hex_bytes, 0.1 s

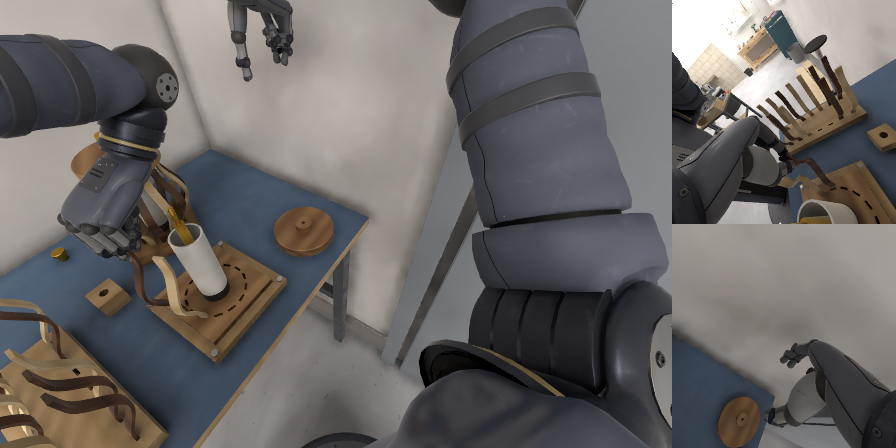R -124 187 553, 0 100 0, 53 0 85, 72, tips 15 3 125, 24 90 126, 7 90 125, -10 40 66, -21 39 59. L -289 322 249, -4 100 -8, 43 9 90, 0, tips 15 -38 124, 16 -52 126, 6 -45 63, -10 -43 56, -22 -42 51. Base. Camera 569, 0 73 68, 100 0 0

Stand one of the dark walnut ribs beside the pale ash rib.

8008008008008008004118008008008008008008008008008008008008008008007ED814805800800800FFF800800800800800800800800800800800800800800800800800800
